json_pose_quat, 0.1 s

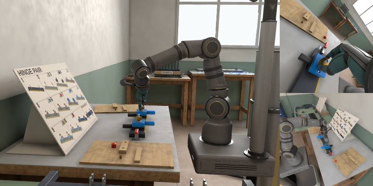R 406 -27 62, 1 -1 -100, -17 -99 1, 10, tips 15 24 104, 13 55 105, 5 37 53. Base. Camera 334 1143 327, 7 -98 -17, -100 -7 2
{"arm": {"position": [0.406, -0.027, 0.062], "rotation": [0.004, 0.996, -0.083, 0.007], "gripper": 0.010, "thumb": [0.015, 0.024, 0.104], "index": [0.013, 0.055, 0.105], "middle": [0.005, 0.037, 0.053]}, "base": [0.000, 0.000, 0.000]}

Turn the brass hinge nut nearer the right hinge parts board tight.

{"arm": {"rotation": [0.003, 0.997, -0.081, 0.006], "gripper": 0.000, "thumb": [0.015, 0.025, 0.103], "index": [0.013, 0.054, 0.104]}}
